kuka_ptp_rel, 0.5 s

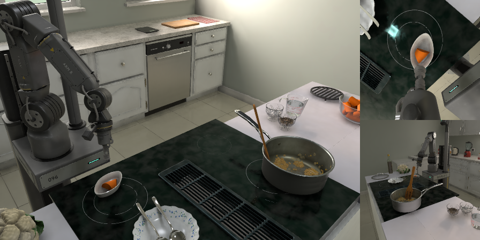R joints -38 -6 -14 142 -27 34 -95, 365 82 113, 29 -12 -95, -63 -77 -9, 40. Torso joints 514. Base. Camera 1119 -264 713, -65 58 -49, 66 75 2

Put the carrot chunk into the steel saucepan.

PTP_REL {A1 0.72, A2 6.78, A3 -0.58, A4 0.83, A5 -1.08, A6 -7.42, A7 1.19}
